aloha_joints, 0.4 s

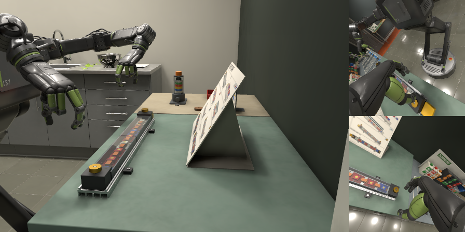R joints 112 74 -98 133 68 -83 71, 413 -288 179, 0 0 -100, 98 -20 0, 60, tips 15 9 125, 24 84 125, 6 84 125, -10 40 66, -22 39 59. L joints 102 59 -94 91 133 -94 -86, 412 261 180, 1 0 -100, 52 85 0, 60, tips 15 -9 124, 24 -84 125, 7 -84 125, -10 -40 66, -21 -39 59. Torso joints 386. Base. Camera 743 -874 368, -12 95 -28, 99 12 0
[1.783, 1.023, -1.638, 1.580, 2.325, -1.648, -1.504, 0.63, 0.015, -0.009, 0.124, 0.024, -0.084, 0.125, 0.007, -0.084, 0.125, -0.010, -0.040, 0.066, -0.021, -0.039, 0.059, 1.955, 1.300, -1.708, 2.319, 1.193, -1.448, 1.233, 0.62, 0.015, 0.009, 0.125, 0.024, 0.084, 0.125, 0.006, 0.084, 0.125, -0.010, 0.040, 0.066, -0.022, 0.039, 0.059, 0.386, 0.000, 0.000, 0.000]

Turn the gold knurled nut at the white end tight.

done
